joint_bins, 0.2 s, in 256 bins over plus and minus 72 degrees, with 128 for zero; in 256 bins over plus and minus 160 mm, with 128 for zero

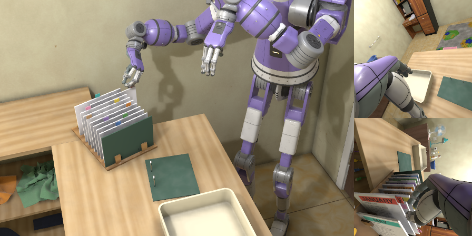R joints -2 37 47 101 82 -75 -107, 367 -511 188, 62 -30 -72, 43 90 0, 15, tips 15 32 124, 23 62 125, 6 62 125, -10 40 66. L joints 106 4 -57 91 51 -115 67, 480 -66 475, 0 0 -100, -100 0 0, 96, tips 15 12 123, 21 -106 124, 4 -106 125, -13 -107 122. Torso joints 512. Base. Camera 1766 554 1378, -67 -40 -62, -49 87 -4

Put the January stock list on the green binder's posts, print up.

128 124 127 126 128 132 120 28 128 128 129 128 128 128 128 128 128 128 128 129 128 128 128 128 128 128 128 255 128 128 128 128 128 128 128 128 128 128 128 128 128 128 128 128
